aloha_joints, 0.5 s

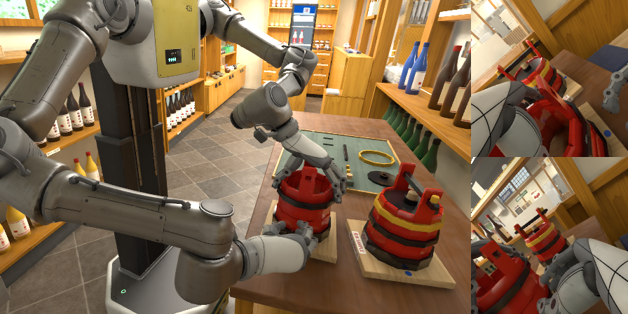R joints 13 56 -27 91 136 -38 -9, 569 -269 895, -11 95 -31, 99 12 0, 21, tips 16 32 134, 26 69 136, 7 69 136, -11 43 71. L joints 71 7 -88 92 32 -94 112, 577 -160 920, 3 3 -100, -99 -14 -3, 104, tips 7 24 126, 25 -121 130, 7 -121 130, -11 -120 129. Torso joints 802. Base. Camera 642 -735 1267, -36 83 -43, 91 42 4
[1.243, 0.123, -1.544, 1.611, 0.560, -1.639, 1.946, 1.00, 0.007, 0.024, 0.126, 0.025, -0.121, 0.130, 0.007, -0.121, 0.130, -0.011, -0.120, 0.129, 0.235, 0.980, -0.471, 1.581, 2.379, -0.671, -0.158, 0.20, 0.016, 0.032, 0.134, 0.026, 0.069, 0.136, 0.007, 0.069, 0.136, -0.011, 0.043, 0.071, 0.802, 0.000, 0.000, 0.000]

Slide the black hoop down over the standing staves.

[1.244, 0.119, -1.543, 1.608, 0.560, -1.640, 1.947, 1.00, 0.003, -0.020, 0.135, 0.023, -0.098, 0.135, 0.007, -0.108, 0.131, -0.009, -0.103, 0.133, 0.235, 0.979, -0.471, 1.580, 2.379, -0.671, -0.159, 0.20, 0.015, 0.032, 0.134, 0.026, 0.069, 0.136, 0.007, 0.069, 0.136, -0.011, 0.043, 0.072, 0.802, 0.000, 0.000, 0.000]
